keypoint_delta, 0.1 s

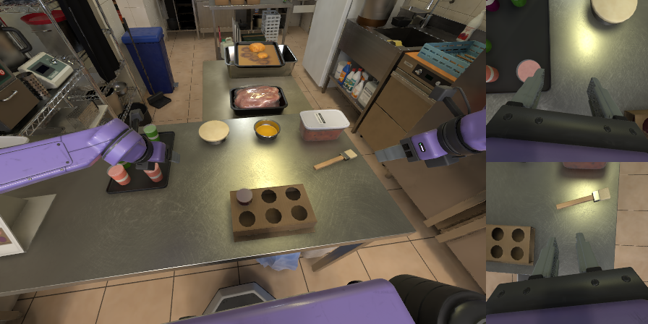R 361 342 306, -17 86 47, 94 0 34, 30. L -245 435 372, 4 85 53, 100 -1 -5, 70. Base. Head -10 51. Camera 575, 0 77 63, 100 0 0

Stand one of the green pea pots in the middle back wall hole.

R500500500500500500500500500 L424501528478501514479499486 B500500500
